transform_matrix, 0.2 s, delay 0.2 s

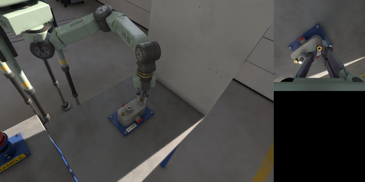R 805 57 940, 0 0 -100, 76 65 0, 12. Base. Camera 1012 -368 1501, -32 59 -74, 83 55 7
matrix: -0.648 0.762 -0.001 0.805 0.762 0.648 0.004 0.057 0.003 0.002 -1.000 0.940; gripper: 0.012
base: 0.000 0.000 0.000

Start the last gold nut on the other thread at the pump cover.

matrix: -0.648 0.762 -0.001 0.805 0.762 0.648 0.004 0.056 0.004 0.002 -1.000 0.932; gripper: 0.000
